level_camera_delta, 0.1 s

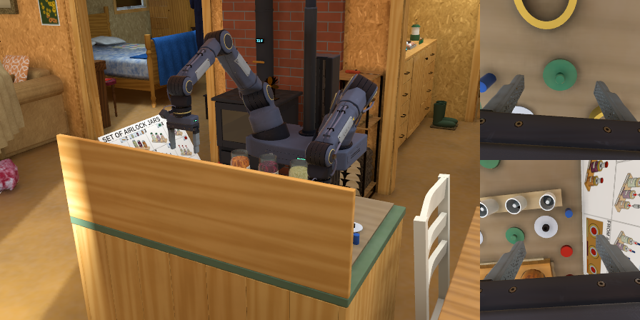R -218 577 1690, 0 100 -1, -85 0 52, 94. L 216 723 1365, 0 100 0, -85 0 52, 94. Base. Camera 783, -1 35 94, 100 3 0

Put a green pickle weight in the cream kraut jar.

R500500500 L500517501500500500460 B500500500
